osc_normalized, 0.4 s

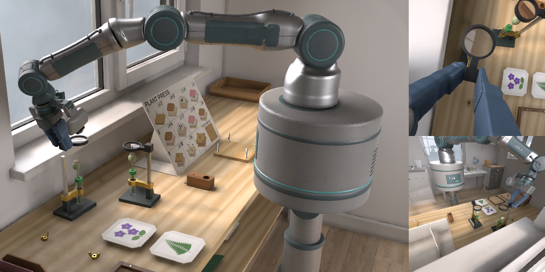R 712 192 247, -10 -38 -92, -97 22 1, 21. Camera -107 1435 882, 28 -88 -38, -95 -31 3

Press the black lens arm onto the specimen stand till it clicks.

[0.029, 0.009, -0.056, 0.032, 0.019, 0.009, 1.00]
